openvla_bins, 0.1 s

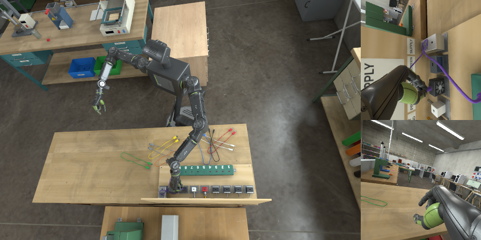R -632 -66 1563, 29 86 41, -53 50 -69, 13, tips 15 27 124, 15 66 126, 6 44 74, -10 40 66, -21 40 59. L 6 468 1331, 61 58 54, 62 -77 12, 0, tips 17 -39 124, 24 -48 125, 6 -51 125, -10 -43 56, -22 -42 51. Base. Camera 1492, -15 -43 -89

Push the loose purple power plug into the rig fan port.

128 128 128 128 128 128 34 128 128 128 128 128 128 128 128 128 128 128 128 128 128 128 128 129 130 128 128 128 1 128 128 128 128 128 128 128 128 128 128 128 128 128 128 128 128 128 128
